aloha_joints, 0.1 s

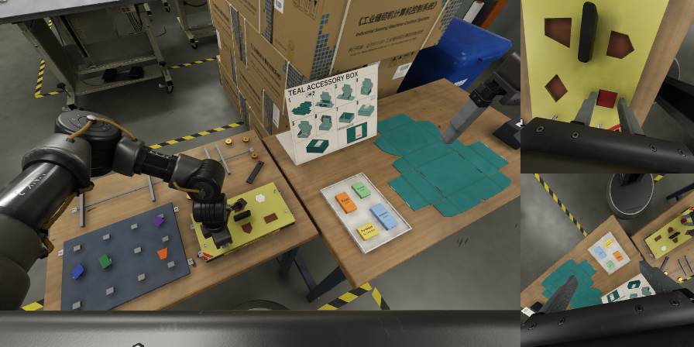R joints -14 141 27 128 -58 39 158, 383 -362 484, 0 0 -100, 0 100 0, 110. L joints 73 14 -118 106 -63 -24 -66, 380 120 34, 0 0 -100, -91 -41 0, 38. Torso joints 865. Base. Head 0 54. Camera 123 0 743, 58 0 -81, 0 -100 0
[1.278, 0.251, -2.051, 1.844, -1.103, -0.417, -1.152, 0.35, -0.244, 2.457, 0.466, 2.227, -1.011, 0.684, 2.761, 1.00, 0.865, 0.000, 0.000, 0.000, -0.001, 0.949]

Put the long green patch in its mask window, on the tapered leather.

[1.311, 0.281, -2.030, 1.911, -1.141, -0.408, -1.049, 0.35, -0.243, 2.457, 0.466, 2.228, -1.011, 0.684, 2.762, 1.00, 0.865, 0.000, 0.000, 0.000, -0.002, 0.949]
